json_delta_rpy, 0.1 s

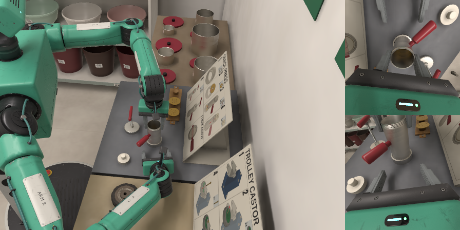R 509 -190 26, 5 92 -40, 100 -5 -1, 84. L 514 -107 100, 1 0 -100, -97 23 -1, 54. Camera 403 -907 979, 16 69 -71, 98 -18 4

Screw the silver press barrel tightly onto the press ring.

{"left": {"rotation": {"roll": -0.1, "pitch": 0.1, "yaw": -11.4}, "grip": 0.40}}
